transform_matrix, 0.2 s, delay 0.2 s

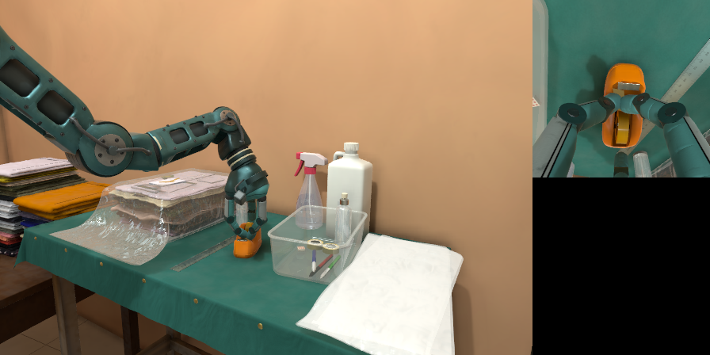R 593 -146 52, 11 9 -99, 4 99 10, 50, tips 0 -8 154, 6 3 151, -73 42 152. Camera -76 -643 351, 81 54 -21, 55 -83 0
matrix: -0.994 0.036 0.106 0.593 0.045 0.995 0.091 -0.146 -0.102 0.095 -0.990 0.052; gripper: 0.050; thumb: 0.000 -0.008 0.154; index: 0.006 0.003 0.151; middle: -0.073 0.042 0.152

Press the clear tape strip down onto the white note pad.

matrix: -0.994 0.036 0.105 0.590 0.046 0.995 0.091 -0.150 -0.101 0.095 -0.990 0.057; gripper: 0.035; thumb: 0.000 -0.009 0.151; index: 0.001 0.000 0.148
